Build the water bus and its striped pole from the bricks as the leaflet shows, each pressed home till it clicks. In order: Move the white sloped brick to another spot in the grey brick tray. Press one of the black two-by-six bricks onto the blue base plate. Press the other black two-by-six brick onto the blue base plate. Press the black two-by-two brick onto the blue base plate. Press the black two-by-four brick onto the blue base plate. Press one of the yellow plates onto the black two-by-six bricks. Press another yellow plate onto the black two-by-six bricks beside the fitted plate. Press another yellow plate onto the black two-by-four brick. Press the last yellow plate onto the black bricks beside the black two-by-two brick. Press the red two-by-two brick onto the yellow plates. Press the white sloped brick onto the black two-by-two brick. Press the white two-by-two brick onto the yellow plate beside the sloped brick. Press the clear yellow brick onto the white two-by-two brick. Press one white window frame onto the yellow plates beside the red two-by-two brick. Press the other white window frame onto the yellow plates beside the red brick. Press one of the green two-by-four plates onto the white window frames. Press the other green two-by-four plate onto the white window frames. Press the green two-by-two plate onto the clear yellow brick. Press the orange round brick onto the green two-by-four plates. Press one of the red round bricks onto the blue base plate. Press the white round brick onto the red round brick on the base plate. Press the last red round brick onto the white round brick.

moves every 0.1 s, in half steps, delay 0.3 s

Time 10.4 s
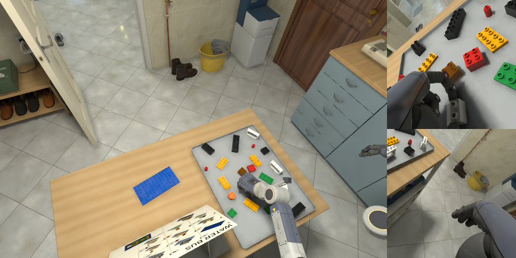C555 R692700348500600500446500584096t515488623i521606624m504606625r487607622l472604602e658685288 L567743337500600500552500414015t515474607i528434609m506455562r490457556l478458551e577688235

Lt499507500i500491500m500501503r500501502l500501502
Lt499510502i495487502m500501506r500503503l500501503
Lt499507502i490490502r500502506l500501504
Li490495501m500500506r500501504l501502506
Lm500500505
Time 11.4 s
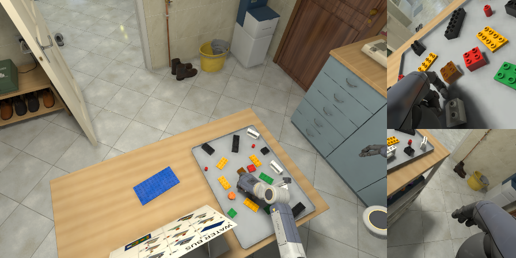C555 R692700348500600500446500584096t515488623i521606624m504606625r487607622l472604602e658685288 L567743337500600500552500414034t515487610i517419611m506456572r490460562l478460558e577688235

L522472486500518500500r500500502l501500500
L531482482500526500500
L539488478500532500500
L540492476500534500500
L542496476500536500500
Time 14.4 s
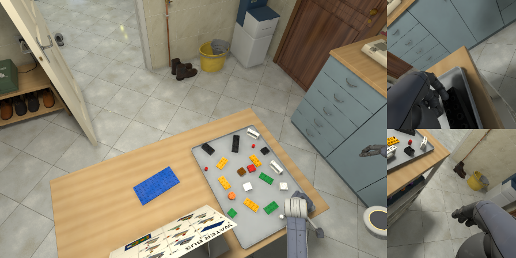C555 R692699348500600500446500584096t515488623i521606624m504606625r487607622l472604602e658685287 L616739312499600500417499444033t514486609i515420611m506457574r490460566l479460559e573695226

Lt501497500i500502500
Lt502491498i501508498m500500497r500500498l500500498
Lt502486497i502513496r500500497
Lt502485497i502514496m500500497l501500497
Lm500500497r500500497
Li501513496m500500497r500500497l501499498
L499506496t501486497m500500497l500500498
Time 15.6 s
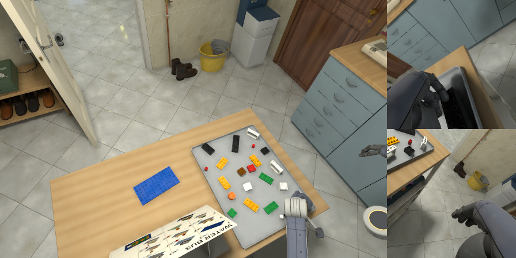C555 R692700348500600500446500584096t515488623i521606624m504606625r487607622l472604602e658685287 L616739312499600499417499444019t515477607i517430607m506457567r490460560l479460554e573695226

L478462502502484500500m500500506l500500504
L492488500500494500500m500500504r500500502l500500503
Lr500500502
L502500498
Lt499503502i499498503r500500502
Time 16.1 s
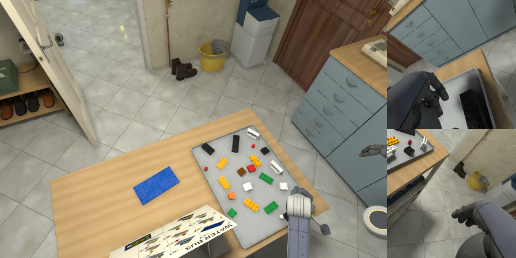C555 R692700348500600500446500584096t515488623i521606624m504606625r487607622l472604602e658685288 L611727313500600500425499434028t516483607i516422608m506457572r490460564l478461558e569692225

L501504496500504500500
L505512495500510500500i499498502
L507522495500516500500
L511528494502518500500
L511534494502516500500
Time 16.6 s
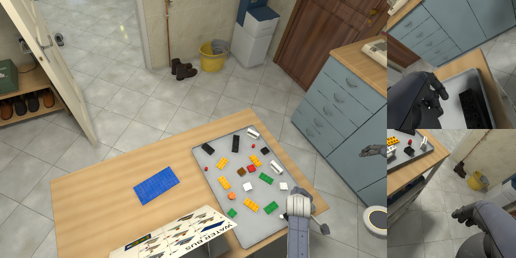C555 R692700348500600500446500584096t515488623i521606624m504606625r487607622l472604602e658685288 L611728312499600499423499436032t515486609i515420610m506457574r490460566l478461559e570692226

L511536492500514500500
L509532492
L505526495500504500500
L502516498
L500510498
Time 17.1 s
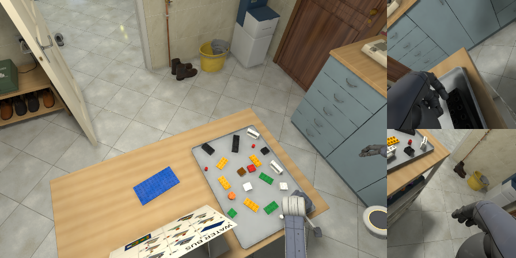C555 R692700348500600500446500584096t515488623i521606624m504606625r487607622l472604602e658685288 L614737311499600499415499447033t515486609i515420610m506457574r490460566l478461560e572694226

hold
hold
L498508498498500500500t500499500i500501500
Lt501494499i501506499m500500498r500499498l501500499
Lt501489498i502511497m500500497r500500497l501500497
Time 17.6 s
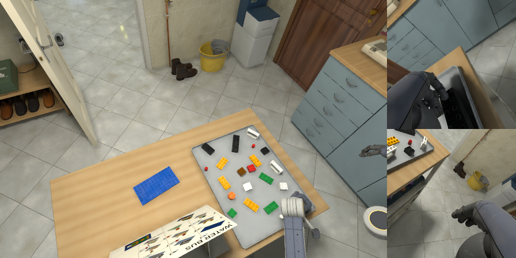C555 R692700348500600500446500584096t515488623i521606624m504606625r487607622l472604602e658685287 L615739311500600500414500449032t515486609i515421609m506457574r490460566l478461560e573695226

Lt501487498i502511497m500500497r500500497
Lt501488498m500500497r500500497l501500497
Lt501489498i501509497m500500497r500500497l500500498
Li501508497m500500497r500500497l500500498
Lm500500497r500500497l500500498
L500502498t501490498m500500497r500500497l500499498
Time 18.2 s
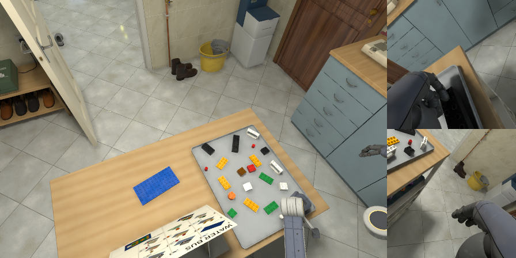C555 R692700348500600500446500584096t515488623i521606624m504606625r487607622l472604602e658685287 L614740311499600499414499449029t516485608i516424609m506457571r490460563l479461557e574695226

L500498498i501507498m500500497l500499498
L500488498t501491498m500500497r500499498l500499498
L498470498502498500500l500499498
L492456500502492500500m500499498
L482450501500484498500r499499499l500499499e482482499
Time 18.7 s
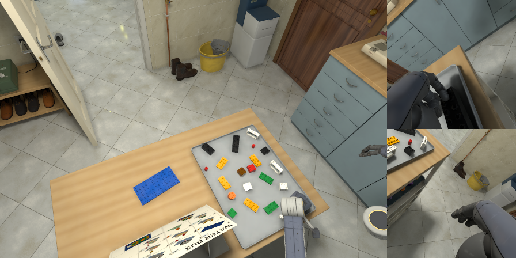C555 R692700348500600500446500584096t515488623i521606624m504606625r487607622l472604602e658685288 L614740311499600499414499449029t516485608i516423609m506457566r491460559l479460553e574695226

L474450503500478498500
L466456504500472500500
L462464505500466500500m500499499r500498499
L458470506500464500500
L459476508500464500500
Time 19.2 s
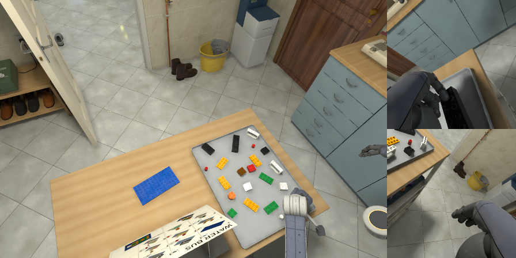C555 R692700348500600500446500584096t515488623i521606624m504606625r487607622l472604602e658685288 L611729312500600499420500440030t516485608i516423609m506456563r490459557l478459551e570692226

L461480507500464500500
L464482505500466502500
L466484504500466502500e488492492
L468486504500464500500
L468486504500464500500
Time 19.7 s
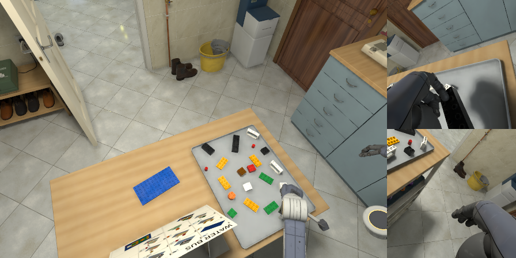C555 R692700348500600500446500584096t515488623i521606624m504606625r487607622l472604602e658685288 L600721314501600499445500417030t516484608i516423609m506455562r490457556l478458551e566691222

L468486504500466500500
L469486506500470500500
L472486505500474502500
L476488502500478502500
L482492501500484500500
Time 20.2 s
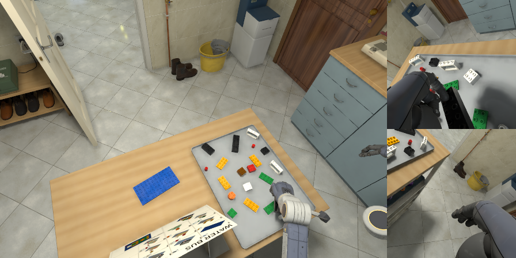C555 R692700348500600500446500584096t515488623i521606624m504606625r487607622l472604602e658685288 L590718316500600499475499403030t516484608i516423609m506455562r490457556l478458551e564690220

L488494500500490500500
L494496499500494500500
hold
hold
hold
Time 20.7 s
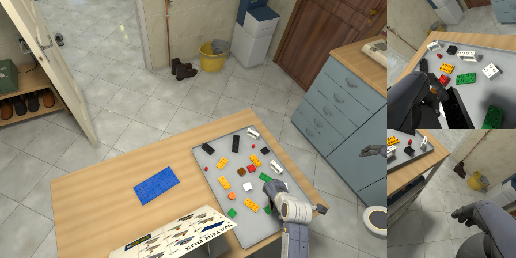C555 R692700348500600500446500584096t515488623i521606624m504606625r487607622l472604602e658685288 L584715318501600499494499400030t516484608i516423609m506455562r490457556l478458551e563689221

B500498502
B500493507
B499487513
B499481519
B499475525
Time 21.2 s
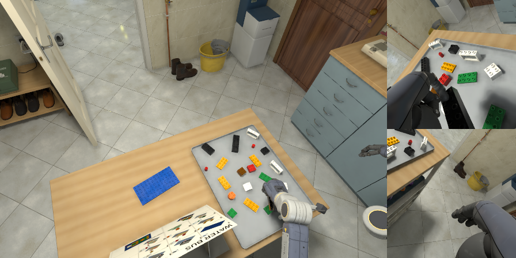C555 R692700348500600500446500584096t515488623i521606624m504606625r487607622l472604602e658685288 L584715317501600499495499400030t516484608i516423609m506455562r490457556l478458551e563689221

B499469532
B499464537
B500459542
B500454547
B500449552
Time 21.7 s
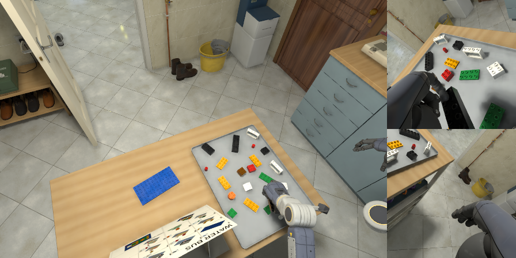C555 R688699356500600500438500579096t515488623i521606624m504606625r487607622l472604602e660685292 L584715315501600499505499400030t516484608i516423609m506455562r490457556l478458551e572689218

B500446556
B500442559
B500439562
Lt499491498 B500436565
B500434568
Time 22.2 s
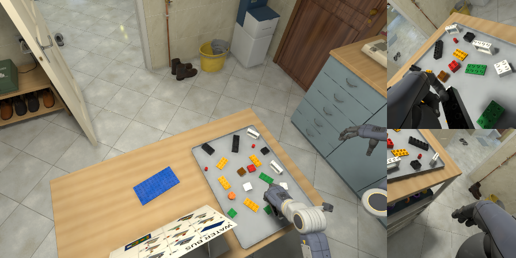C555 R679700373500600500424500565096t515488623i521606624m504606625r487607622l472604602e663685303 L584715312501600499524499403030t516484608i516423609m506455562r490457556l478458551e590689214

B501432570
B501431571
B501430571
B501430571
Lt501491498 B501431571
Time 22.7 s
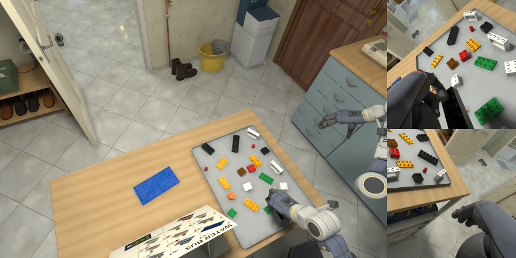C555 R662699390500600500410500543096t515488623i521606624m504606625r487607622l472604602e665685319 L586715308501600500548499412030t515484608i516423609m506455562r490457556l478458551e617689214

B501432570
B500433568
B500435566
B500438564
B501441561
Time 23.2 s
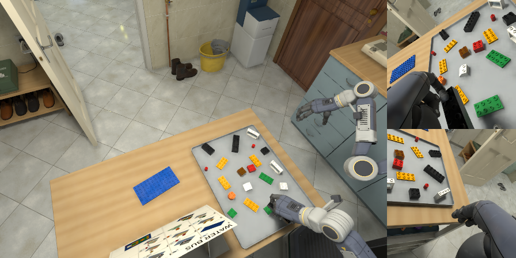C555 R640700404500600500401500517096t515488623i521606624m504606625r487607622l472604602e662685337 L589715304501600500570499429030t515484608i516423609m506455562r490457556l478458551e644689222

B500445557
B500449553
B499453549
B499457544
B499462538
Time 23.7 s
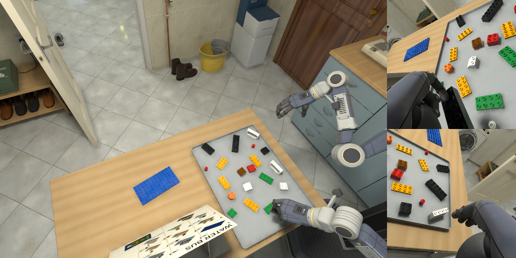C555 R618700411500600500400500494096t515488623i521606624m504606625r487607622l472604602e655685350 L593715302501600500585499447030t515484608i516423609m506455562r490457556l478458551e666689235

B500467533
B500473528
B499479522
B499485515
B499491509
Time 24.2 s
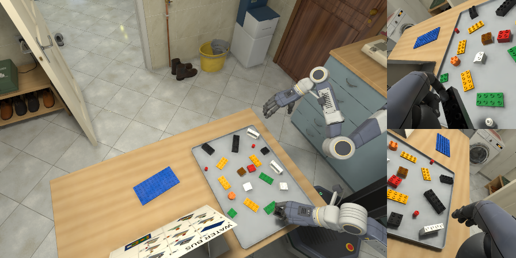C555 R604700413500600500402500479096t515488623i521606624m504606625r487607622l472604602e649685358 L595715300501600500592499461030t515484608i516423609m506455562r490457556l478458551e678689246

hold
B500497501
B499494503
B498488505
B498483507
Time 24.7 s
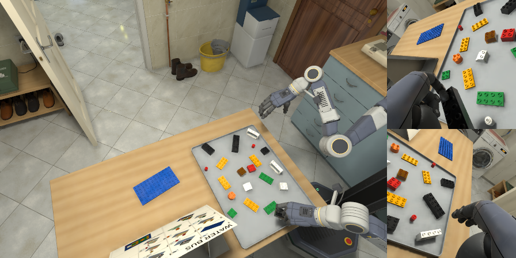C555 R600700412500600500403500475096t515488623i521606624m504606625r487607622l472604602e647685361 L596715300501600500593499464030t515484608i516423609m506455562r490457556l478458551e682689250

B497479508
B496475510
B496471512
B496467514
B495463516
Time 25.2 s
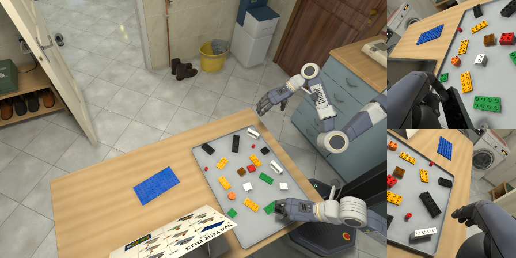C555 R598700417500600500404500472096t515488623i521606624m504606625r487607622l472604602e646685366 L596715305501600500594499467030t515484608i516423609m506455562r490457556l478458551e683689256

B495459517
B494455519
B494452520
B493449521
B493445522
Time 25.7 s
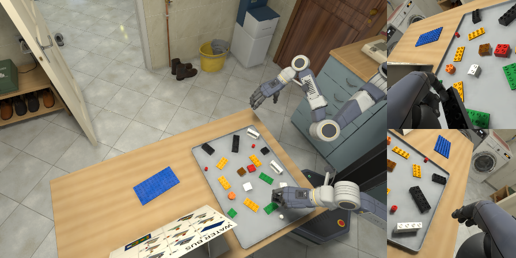C555 R591700429500600500406500467096t515488623i521606624m504606625r487607622l472604602e642685380 L596715316501600500596499472030t515484608i516423609m506455562r490457556l478458551e686689272

B493442524
B493440525
B492438526
B492436527
B492434528
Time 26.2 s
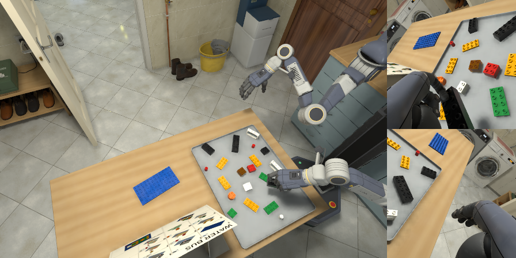C555 R579700445500600500409500459096t515488623i521606624m504606625r487607622l472604602e635685401 L594715334501600500598499481030t515484608i516423609m506455562r490457556l478458551e687689297

B492432528
B491431529
B491430529
B492429529
L502498502 B492429529
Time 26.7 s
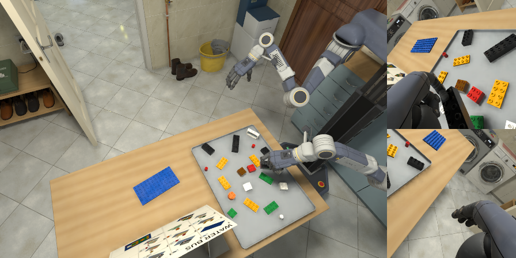C555 R564700464500600500414500449096t515488623i521606624m504606625r487607622l472604602e624685425 L590715355501600501600499491030t515484608i516423609m506455562r490457556l478458551e687689328

B491429530
B491429530
B492429530
B492430529
B491431528
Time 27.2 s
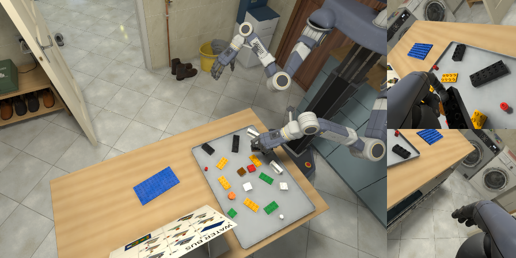C555 R545700483500600500420500440096t515488623i521606624m504606625r487607622l472604602e609685451 L584715377501600501600499503030t515484608i516423609m506455562r490457556l478458551e683689361

B491432528
B492434528
B493436527
B493439525
B492441524
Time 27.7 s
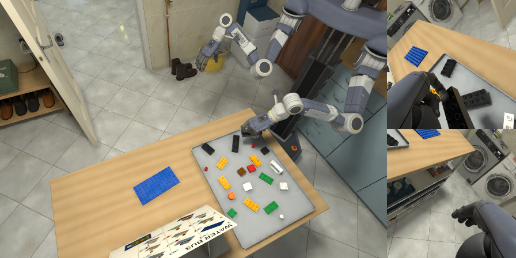C555 R524700499500600500428500431096t515488623i521606624m504606625r487607622l472604602e592685474 L575715398501600501599499514030t515484608i516423609m506455562r490457556l478458551e675689393

B492443523
B493446523
B494450521
B494453520
B494456518
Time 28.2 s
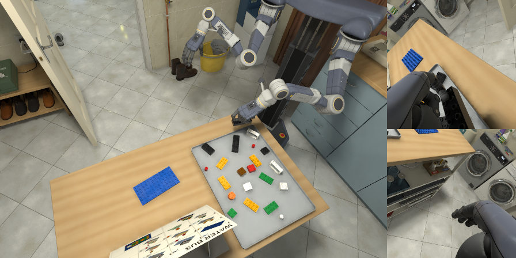C555 R505700510500600500434500424096t515488623i521606624m504606625r487607622l472604602e574685493 L565715415501600501597499523030t515484608i516423609m506455562r490457556l478458551e665689420

B495460517
B495464515
B496468513
B496472512
B497476510
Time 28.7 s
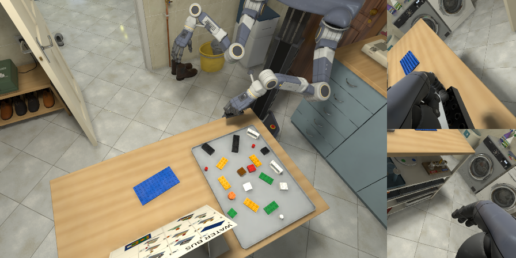C555 R490700517500600500440500420096t515488623i521606624m504606625r487607622l472604602e560685505 L557715427501600501595499530030t515484608i516423609m506455562r490457556l478458551e656689440

B497481508
B498485506
B498490505
B499494503
Lt502491498
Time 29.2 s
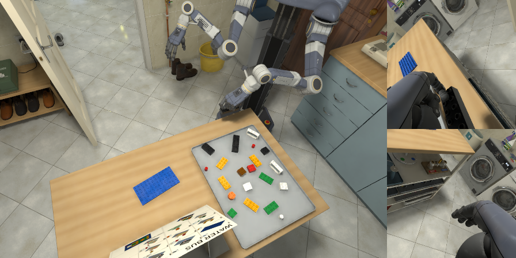C555 R482700521500600500443500418096t515488623i521606624m504606625r487607622l472604602e552685512 L552715433501600501594499534030t515484608i516423609m506455562r490457556l478458551e650689451

hold
hold
hold
hold
hold
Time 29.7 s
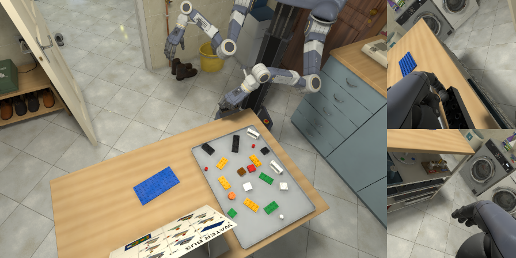C555 R481700521500600500444500417096t515488623i521606624m504606625r487607622l472604602e550685514 L551715434501600501594499535030t516484608i516423609m506455562r490457556l478458551e649689453

B502498501
B506495502
B512491503
B518486504
B524482506
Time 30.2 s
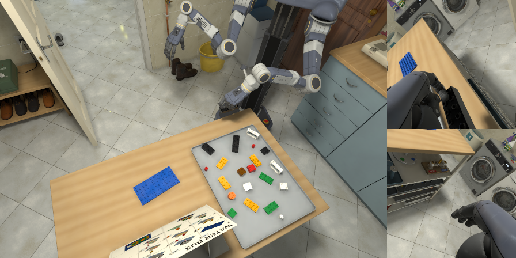C555 R480699521500600500444500417096t515488623i521606624m504606625r487607622l472604602e549685513 L551715434501600501594499535030t516484608i516423609m506455562r490457556l478458551e648689453

B528478508
B533475509
B537472510
B541469510
B544466511
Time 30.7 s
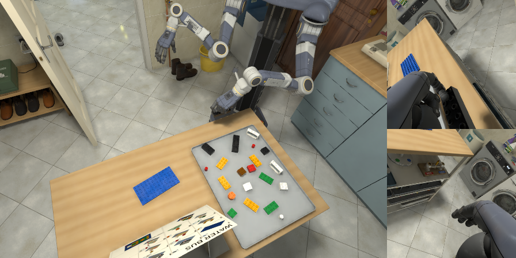C555 R466700512500600500446500416096t515488623i521606624m504606625r487607622l472604602e538685508 L539715427501600501593499537030t516484608i516423609m506455562r490457556l478458551e638689449

B548464513
B551462514
B553460514
B554458514
B556458515
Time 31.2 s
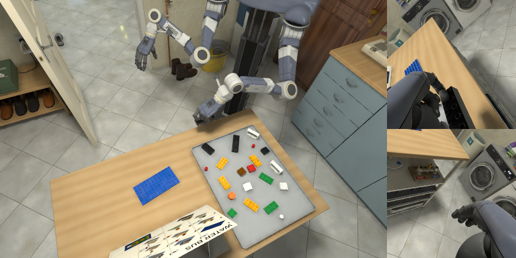C555 R440700495500600500450500414096t515488623i521606624m504606625r487607622l472604602e513685494 L517715413501600501591499541030t516484608i516423609m506455562r490457556l478458551e615689440

B557457515
B557457515
B556458515
B555459514
B554459514
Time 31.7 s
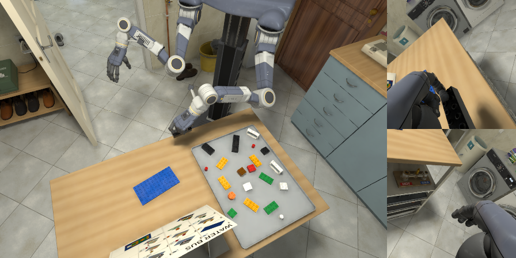C555 R408700472500600500455500411096t515488623i521606624m504606625r487607622l472604602e480685475 L489715394501600501589499546030t516484608i516423609m506455562r490457556l478458551e586689427

B552460514
B549463513
B546465512
B542468511
Lt500491498 B538471510
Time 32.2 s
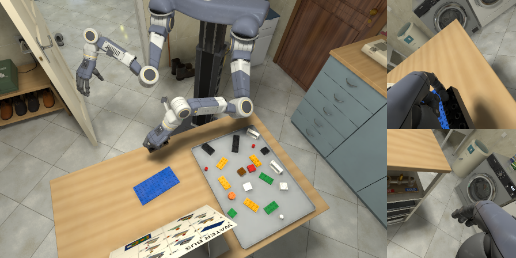C555 R377700447500600500460500409096t515488623i521606624m504606625r487607622l472604602e450685454 L463715374501600501586499551030t516484608i516423609m506455562r490457556l478458551e558689412

B535474509
B530477508
B525480507
B520484505
B515489504
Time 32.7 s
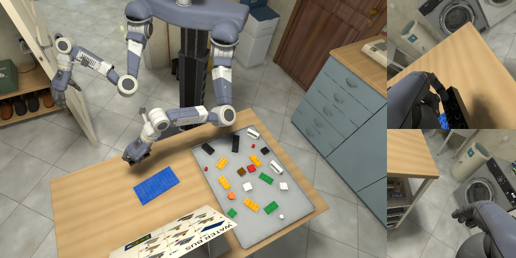C555 R356700428500600500463500407096t515488623i521606624m504606625r487607622l472604602e427685437 L444715358501600501584499554030t516484608i516423609m506455562r490457556l478458551e537689399

B509493502
hold
hold
hold
hold
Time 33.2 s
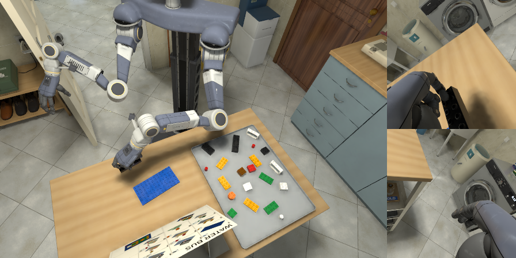C555 R348700420500600500465500406096t515488623i521606624m504606625r487607622l472604602e418685429 L437715352501600501583499555030t516484608i516423609m506455562r490457556l478458551e528689394

hold
hold
hold
hold
hold
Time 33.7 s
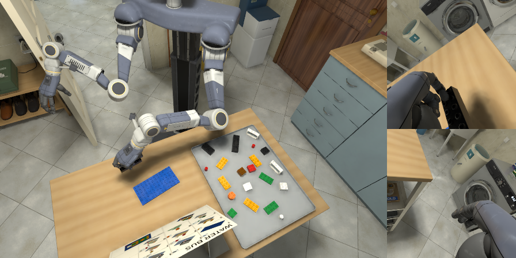C555 R349700421500600500465500406096t515488623i521606624m504606625r487607622l472604602e418685429 L438715352500600501583499555030t516484608i516423609m506455562r490457556l478458551e528689394

L508502499
L517508493498500500500
L532514486498500498500
L547522479495500497500
L562530470493500497500
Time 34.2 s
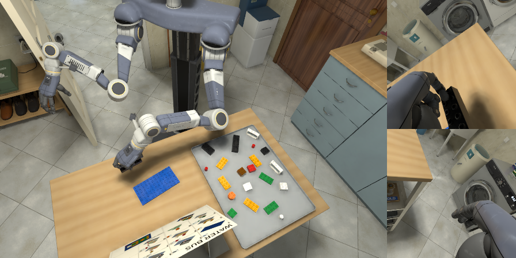C555 R348700421500600500465500406096t515488623i521606624m504606625r487607622l472604602e417685429 L438715352500600501583499555030t516484608i516423609m506455562r490457556l478458551e528689394

L573534464493500497500
L573536464493500495500e542516519
L569536467493500495500e538512517
L558534473493500497500e530512519
L547534479
